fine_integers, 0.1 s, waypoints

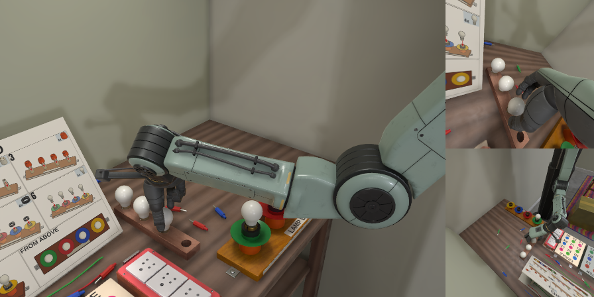R 681 -76 923, -1 0 -100, 32 -95 0, 57, tips 19 18 149, 31 94 150, 8 94 150, -13 49 80. Base. Camera 347 495 1447, 28 -83 -48, -95 -32 1
68061,-7591,92297,-30987,-5061,91,5675,1934,1816,14866,3106,9372,14971,797,9429,14995,-1336,4857,7951,0,0,0

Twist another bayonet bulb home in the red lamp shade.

68061,-7591,92097,-30990,-5060,43,5729,1906,1743,14891,3183,9409,14966,792,9439,14930,-1334,4874,7884,-15,0,5
